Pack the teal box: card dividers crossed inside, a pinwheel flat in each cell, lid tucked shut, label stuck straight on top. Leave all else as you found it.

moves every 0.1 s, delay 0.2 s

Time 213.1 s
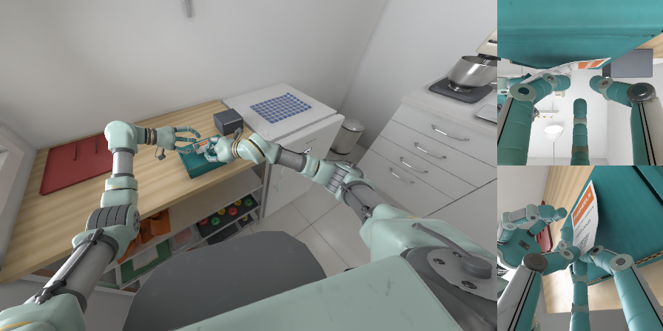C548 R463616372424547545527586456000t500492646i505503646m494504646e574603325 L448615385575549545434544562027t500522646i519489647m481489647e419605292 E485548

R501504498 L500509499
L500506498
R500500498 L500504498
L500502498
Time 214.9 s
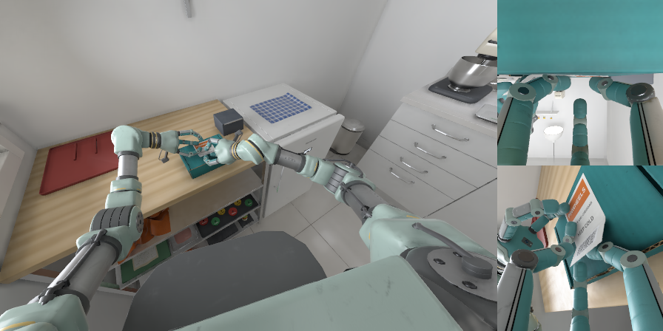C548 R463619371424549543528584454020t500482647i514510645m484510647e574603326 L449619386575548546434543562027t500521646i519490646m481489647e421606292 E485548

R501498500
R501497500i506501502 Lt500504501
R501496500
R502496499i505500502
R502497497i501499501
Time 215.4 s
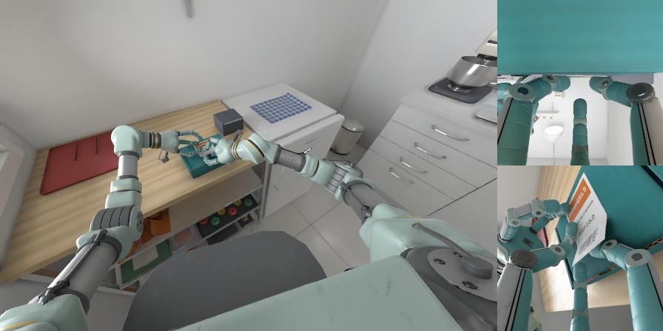C548 R463618371425549543529584454023t500481647i518511646m483510647e574602326 L449619386575548546434543562027t500521646i519489646m481489647e421606292 E485548

R503497494i496499500
R503498492i495499499
R504498491i496499499 Lt500504502
R505498490t500496500i501501500m497502500
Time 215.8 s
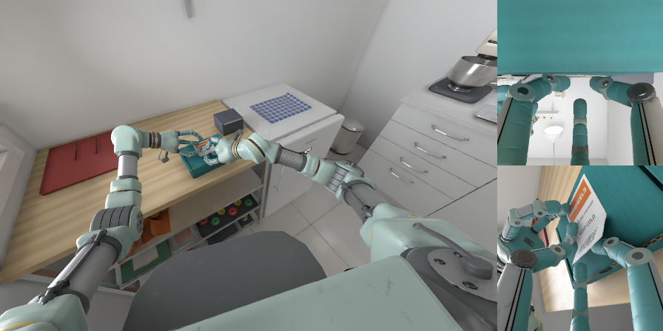C548 R464618371425549543528584454025t500481647i521511647m483510647e574602326 L449619386575548546434543562027t500522646i519489646m481489647e421606292 E485548

R506498489i502501500
R507497488
R508497487
R508496486m499500500
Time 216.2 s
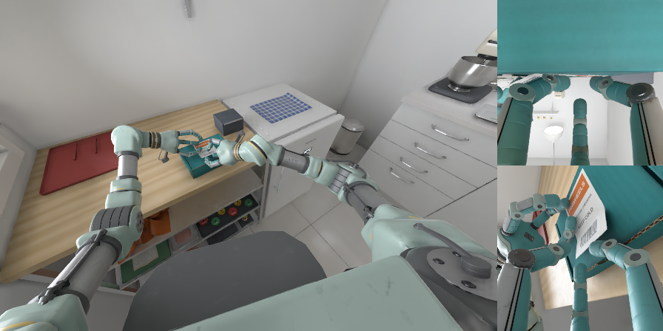C548 R465617368425549543528584454027t500479647i519511647m482511647e576603325 L449619386575548546434543562027t500522647i519489646m481489647e421606292 E485548

R507497487 Lt500504501
R505497490
R503498493
hold
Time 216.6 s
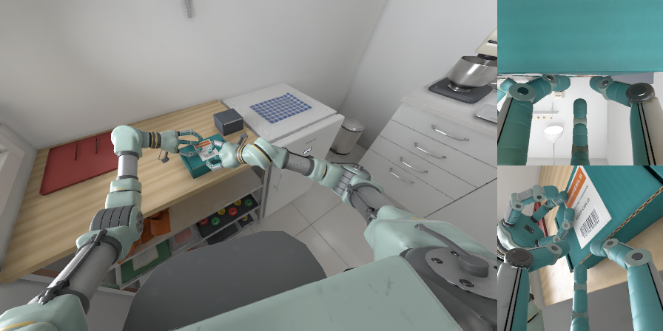C548 R468616364425549543528584454030t500477647i520511647m480511647e579603324 L449619386575548546434543562027t500522647i519489646m481489647e421606292 E485548

hold
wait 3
R501495498 L500500498
R501491498500500499500 L500498498
R500487500498502496500 L500496498
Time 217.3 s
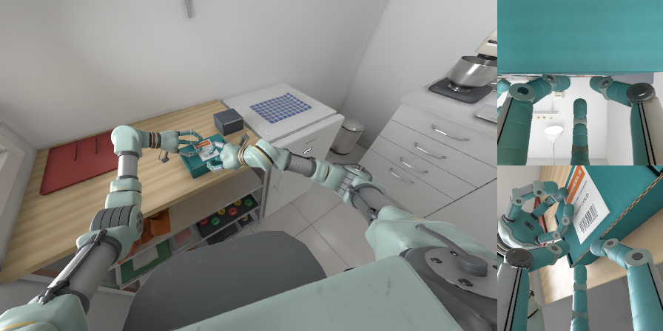C548 R469616362425549543528584454030t500477647i520511647m480511647e580604323 L449619386575548546434543562027t500522647i519489646m481489647e421606292 E485548

R497487504496504491500 L500494498t500504501
R492490511493508483500 L498490498
R488495518491512476500 L496486496t500501500e499496503
R485497522489514471500e441436537 L487482490t500497499e493497500
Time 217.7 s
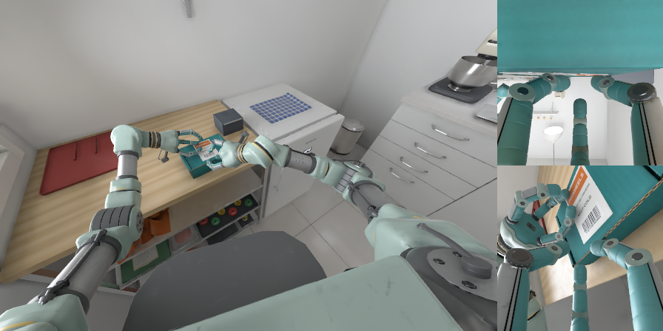C548 R469613363427553544531582452030t500477647i520511647m480511647e579600326 L449618386575549545434543561029t500524647i519489646m481489647e421606292 E485548

R485499523489515470500e437426533 L478480483
R486501522491513475500e444432523 L467480476
R488505520494509482500e455452512 L461480471
R491509516497505490500e468474505 L457481468t500499500
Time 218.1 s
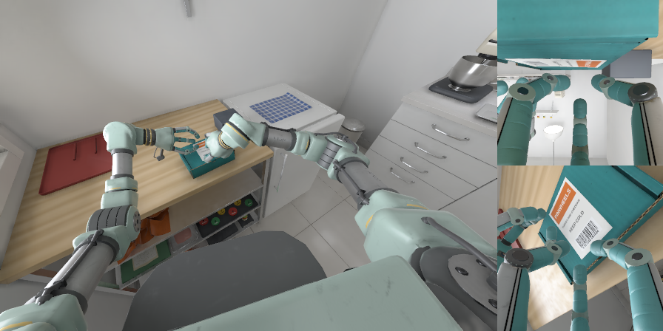C548 R465614369452576545545564438030t500477647i520511647m480511647e562582337 L446614384574549545434543561029t500523647i519489646m481489647e419606291 E485548

R493511512e481492501 L457481467
R496511507e488500500 L458481468
R499509503e494506499 L460481470
R500507500 L467484475
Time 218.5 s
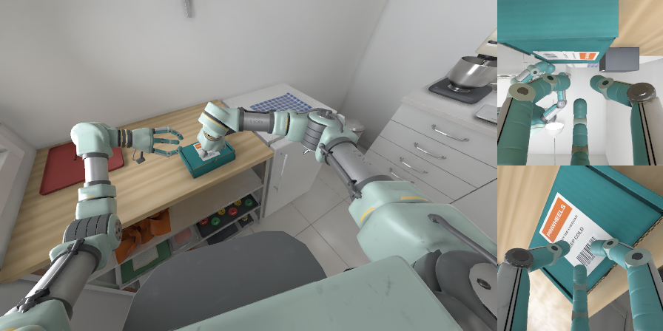C548 R462617376469585543549553431030t500477647i520511647m480511647e550569340 L432608374574549546434543561028t500522647i519489646m481489647e409607285 E485548

R501506499500500500500 L475488481
L487492488
Ri500501500
R501500499 L500498498
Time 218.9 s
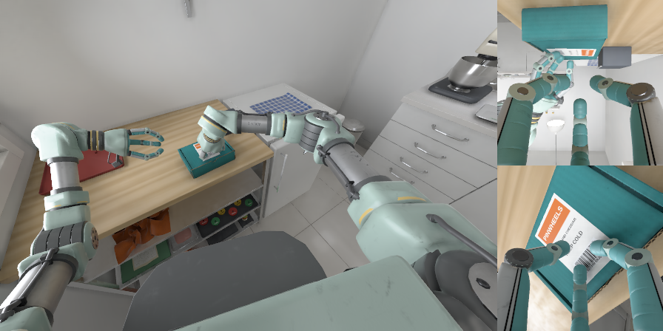C548 R462620377470585544549553431029t500477647i520511647m480511646e549570340 L420603366574549546434543561028t500522647i519489646m481489647e399605279 E485548

R501498499 L501499500
R501496500m499502501
R500493500
R499491503
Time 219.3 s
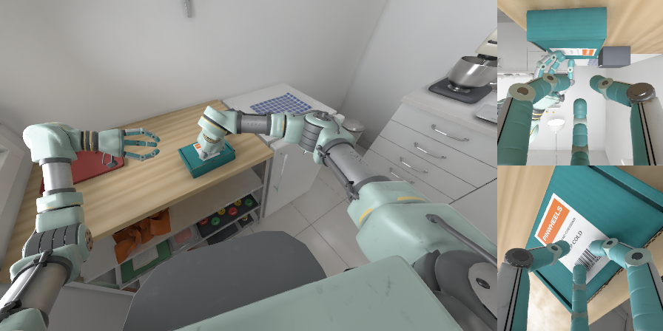C548 R462620377470585543549553431029t500477647i520510646m480510646e549570340 L418602364575549545434544561028t500522647i519489646m481489647e397604279 E485548

R496490506
R492492513m500500499
R489495518
R489499518
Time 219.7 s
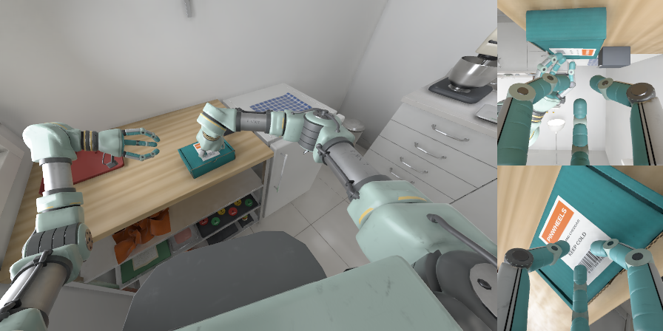C548 R461618378470585543549553431030t500477647i520512647m480512647e549569340 L418602364575549545434544562028t500522647i519489646m481489647e397604278 E485548

R491502514
R495504508
R499506503
R501506500
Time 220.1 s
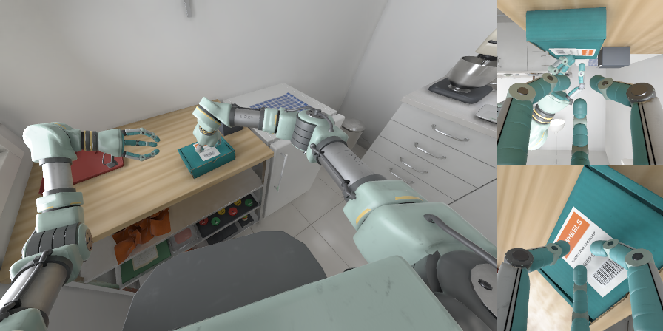C548 R457617384470585543549553431030t500477647i520512647m480512646e543568340 L418602364575549545434544562028t500522647i519489646m481489647e397604278 E485548

R502505500
hold
Rm500500501
R501499499
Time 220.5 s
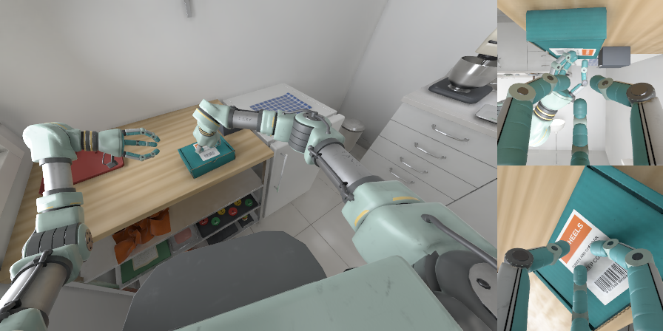C548 R457619385470585543549553431030t500477647i519511646m480512646e542570339 L418602364575549545434544562028t500522647i519489646m481489647e397604278 E485548

R501498499i501501501
R501495500
R501493501i501501501
R499491503
R496490506
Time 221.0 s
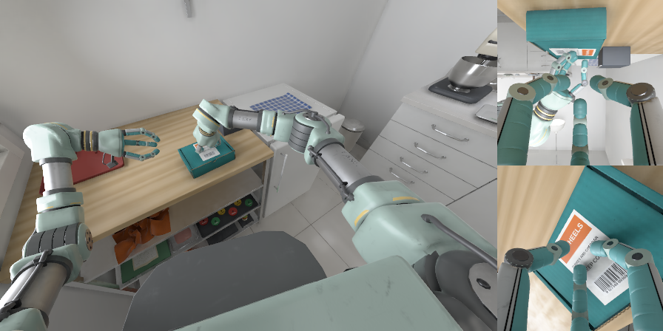C548 R457619385470585543549553431029t500477647i519511647m480511647e542570340 L418602364575549545434544562028t500522647i519489646m481489647e397604279 E485548

R492492512
R489495517
R489499518
R492502515
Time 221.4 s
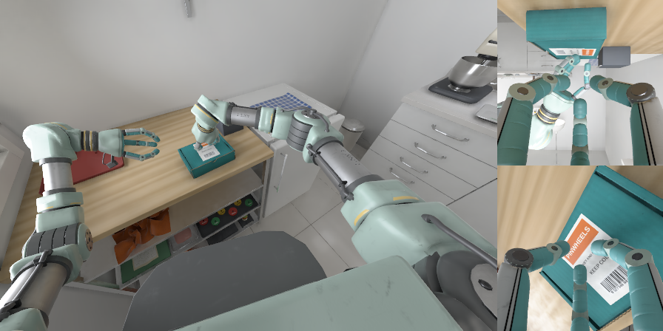C548 R455617387470585543549553431030t500477647i520512647m480511647e540568339 L418602364575549545434544562028t500522647i519489646m481489647e397604278 E485548

R495504508
R499506503
R500505500
R501504499
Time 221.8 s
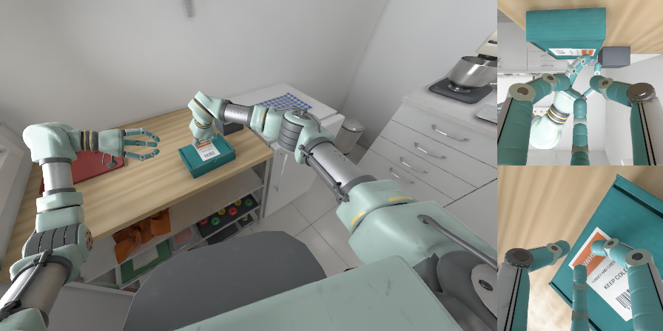C548 R452617392470585543549553431030t500477647i520512647m480511647e535568338 L418602364575549545434544562028t500522647i519489646m481489647e397604278 E485548

R501502499
Ri500500499
R501500499
R502498499
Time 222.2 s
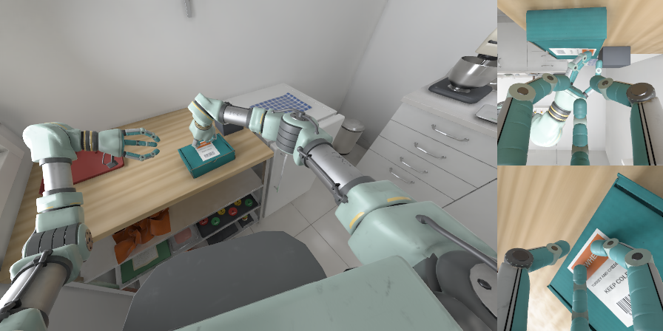C548 R451619393470585544549553431030t500477647i520511647m480511647e534569338 L418602364575549545434543562028t500522647i519489646m481489647e397604279 E485548

R502495500i500501500
R502491500
R501485499
R503479498
R508472497
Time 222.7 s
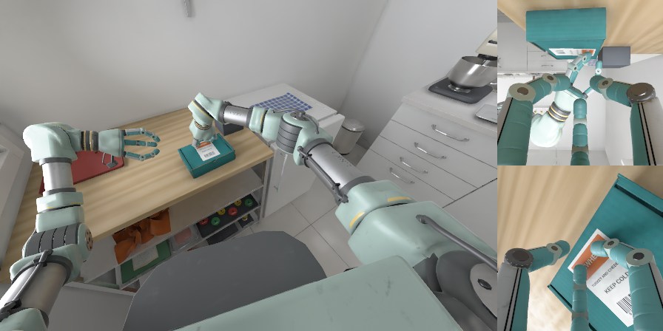C548 R451618393470585543549553431030t500477647i520512646m480511647e534569338 L418602364575549545434544562028t500522647i519489646m481489647e397604278 E485548

R517468497
R530469500
R543472503
R552475506
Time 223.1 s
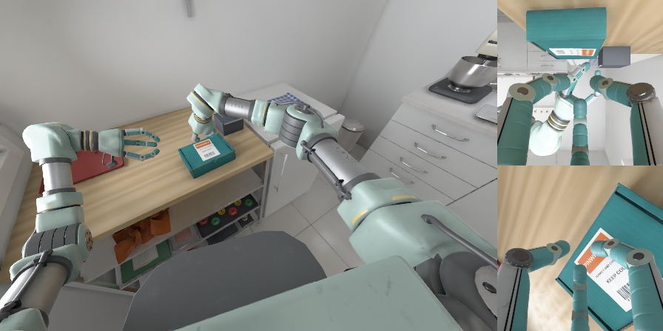C548 R453611392470585544549553431030t500477647i520512646m480511647e537564339 L418602364575549545434544562028t500522647i519489646m481489647e397604278 E485548

R556476507
R557476507
R555477506
R548479505
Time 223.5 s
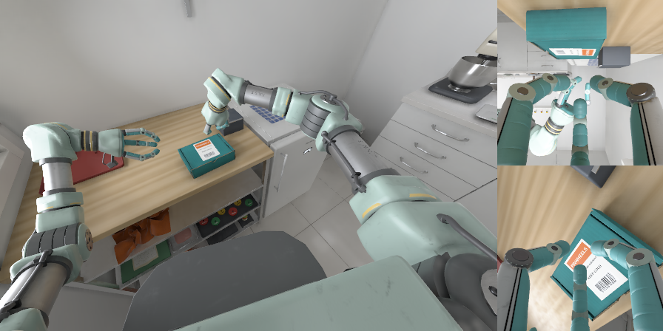C548 R468602394470585544549553431030t500477647i520512646m480511647e551559341 L418602364575549545434544562028t500522647i519489646m481489647e397604278 E485548

R538483504
R524489502
hold
hold
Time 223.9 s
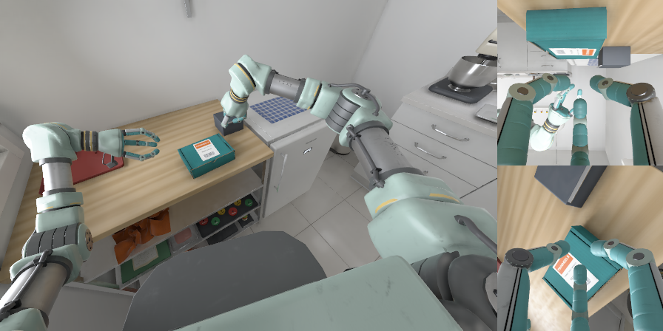C548 R484596397470585544549553431030t500477647i520512646m480511647e565555341 L418602364575549545434544562028t500522647i519489646m481489647e397604278 E485548

hold
hold
hold
R501499499
L502498499
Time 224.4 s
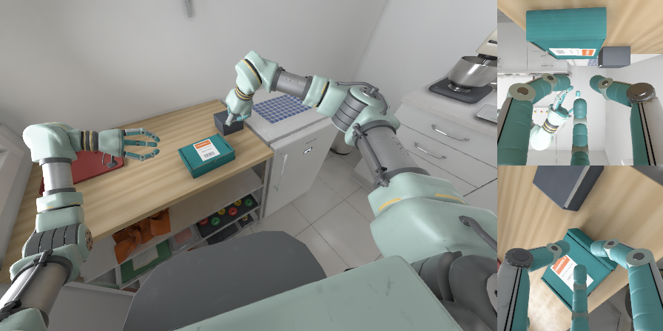C548 R487594397470585543549553431030t500477647i520512646m480511647e568555340 L418602364575549545434544562028t500522647i519489646m481489647e397604278 E485548

R502499499
hold
hold
R501499499
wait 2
R494502493
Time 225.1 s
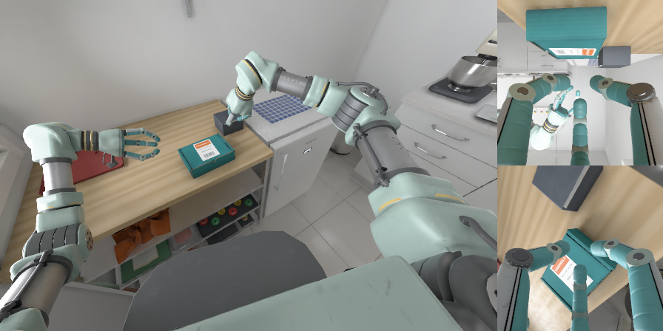C548 R487594397470585543549553431030t500477647i520512646m480511647e568555340 L419602364575549545434544562028t500522647i519489646m481489647e397604278 E485548

R486507486
R476512477
R470516472
R466518468
R465519467
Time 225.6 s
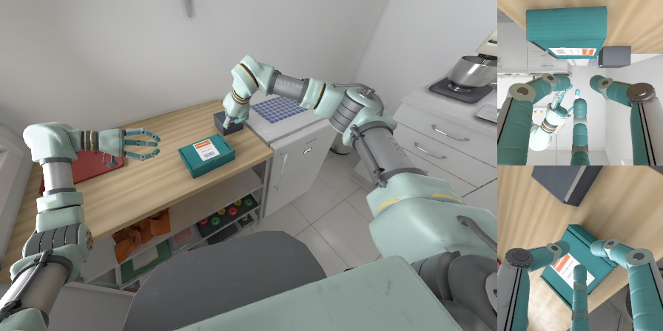C548 R484597394470585543549553431030t500477647i520512646m480511647e566556341 L418602364575549545434544562028t500522647i519489646m481489647e397604278 E485548

R465519466
R467519468
R471521472
R477523477
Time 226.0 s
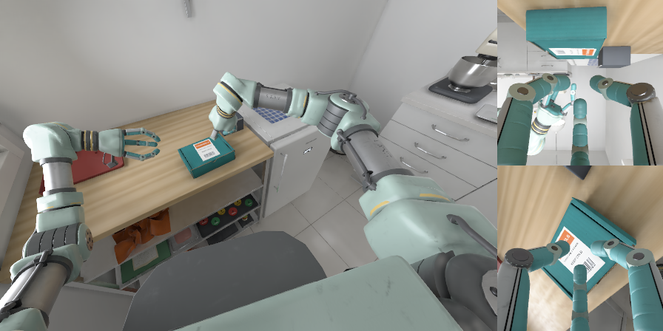C548 R472603384470585544549553431030t500477647i520512646m480511647e558559341 L419602364575549545434544562028t500522647i519489646m481489647e397604278 E485548

R486525485
R494526492
R499524497
R501519499
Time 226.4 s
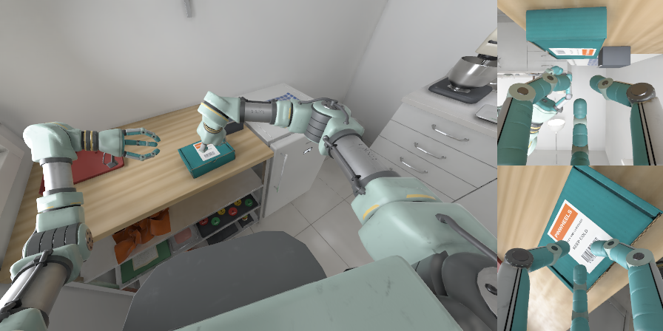C548 R463611376470585544549553431030t500477647i520512646m480511647e551563341 L419602364575549545434544562028t500522647i519489646m481489647e397604279 E485548

R502513500
R502509500
R502507499
R501505499
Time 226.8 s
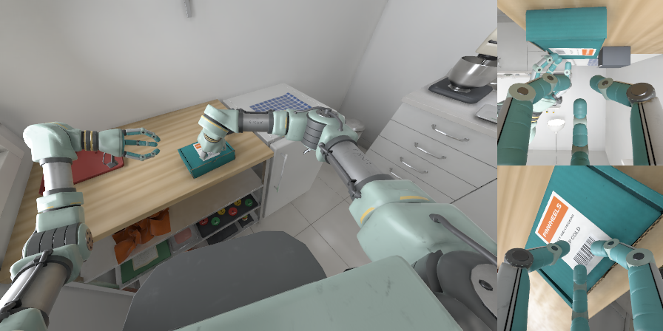C548 R463618375470585543549553431030t500477647i520512646m480511647e551568340 L419602364575549545434544562028t500522647i519489646m481489647e397604278 E485548

hold
Ri500501501
hold
Rm499503501
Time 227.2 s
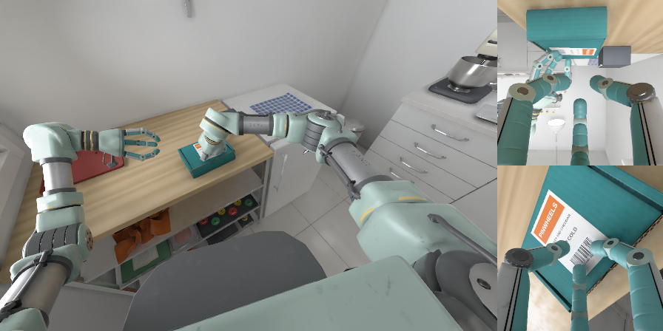C548 R463620375470585544549553431029t500477647i520511646m481510646e551570341 L418602365575549545434543562028t500522647i519489646m481489647e397604279 E485548

R501500500
R501499500
R501496499i501502501m499504501
R501493499i501502501
R501489499i501502501
R501484499i501500500m499501500
R502476499i500499500m500499500
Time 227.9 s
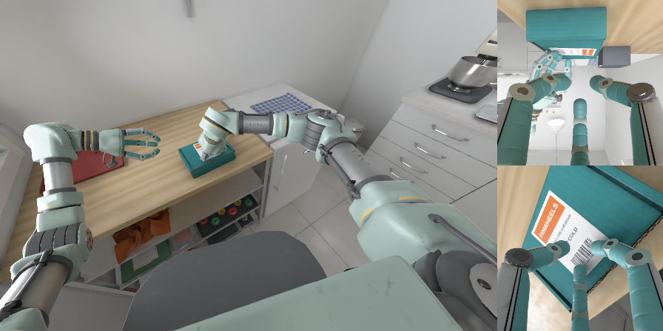C548 R463619375470585543549553431030t500477647i520512647m480512647e551569340 L419602365575549545434544562028t500522647i519489646m481489647e397604279 E485548

R504470500m500498500
R511467507
R520468514
R530470522
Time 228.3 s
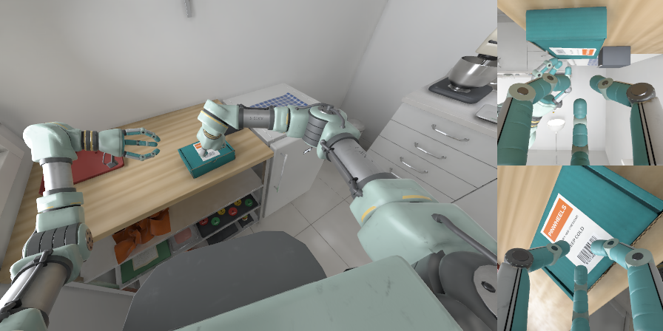C548 R463613375470585544549553431031t500477647i520512647m480513647e551565341 L419602364575549545434544562028t500522647i519489646m481489647e397604279 E485548

R536472527
R539473530
R539474529
R535477526
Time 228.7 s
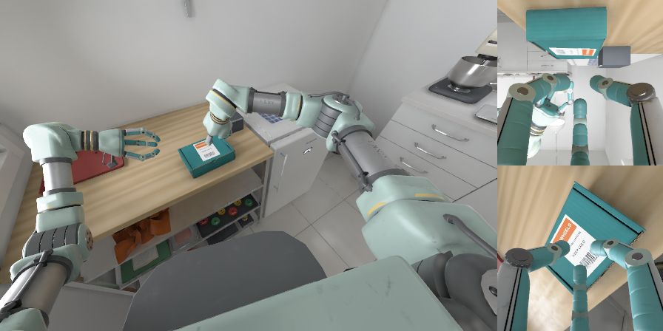C548 R471603381470585543549553431030t500477647i520511647m480512647e558559341 L419602364575549545434544562028t500522647i519489646m481489647e397604279 E485548

R528481520
R518488512
hold
hold
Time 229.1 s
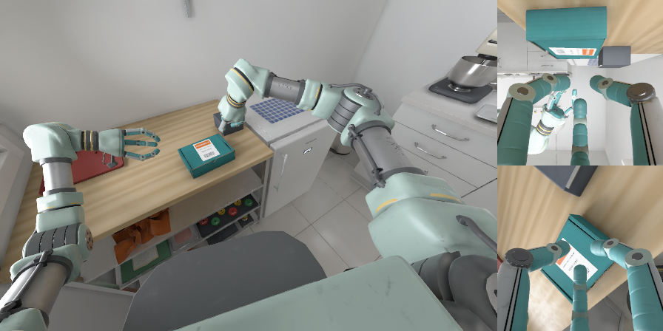C548 R482596391470585543549553431030t500477647i520511647m480512647e566555341 L418602364575549545434544562028t500522647i519489646m481489647e397604278 E485548

hold
hold
hold
hold
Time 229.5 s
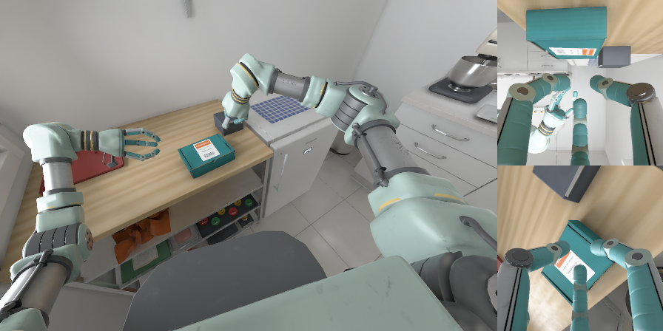C548 R484595392470585543549553431030t500477647i520511647m480512647e567554340 L418602364575549545434544562028t500522647i519489646m481489647e397604278 E485548

hold
hold
hold
hold
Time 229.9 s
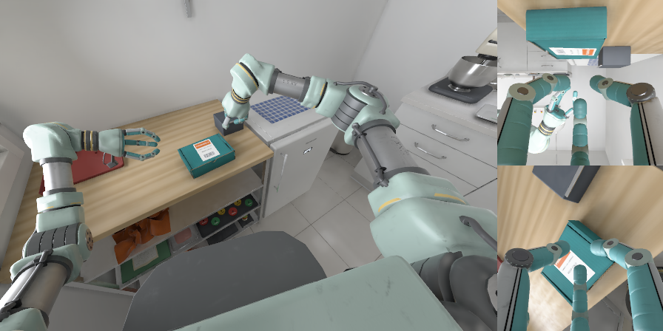C548 R484595392470585543549553431030t500477647i520511647m480512647e567554340 L418602364575549545434544562028t500522647i519489646m481489647e397604278 E485548

hold
hold
hold
hold
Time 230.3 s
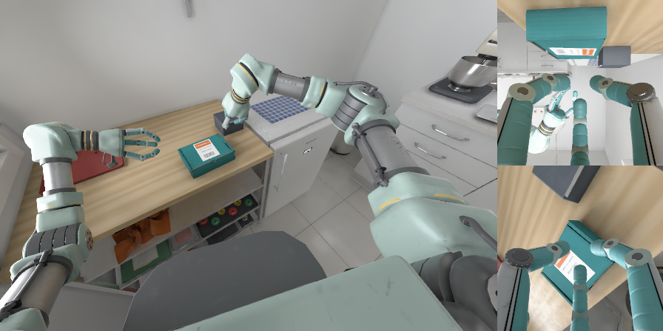C548 R484595392470585543549553431030t500477647i520511647m480512647e567554340 L418602364575549545434544562028t500522647i519489646m481489647e397604278 E485548

done
